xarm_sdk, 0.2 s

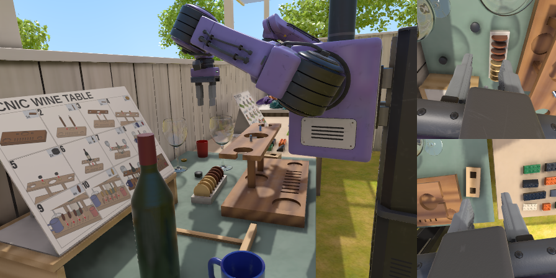R 405 -397 1126, 20 6 -98, 26 -97 0, 40. L 497 -69 1047, 1 0 -100, -100 -8 -1, 38. Base. Camera -47 780 1153, 52 -82 -24, -85 -53 -5
right.set_servo_cartesian([405.2, -397.3, 1125.6, -179.8, -11.8, 15.1])
right.set_gripper_position(363)
left.set_servo_cartesian([497.3, -69.4, 1046.8, -179.6, -0.1, -85.5])
left.set_gripper_position(345)
base.move(0.0, 0.0, 0.0)

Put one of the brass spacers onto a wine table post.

right.set_servo_cartesian([405.2, -397.4, 1125.9, -179.8, -11.9, 15.1])
left.set_servo_cartesian([496.5, -69.9, 1047.1, -179.6, -0.1, -85.5])
base.move(0.5, 0.0, 5.7)
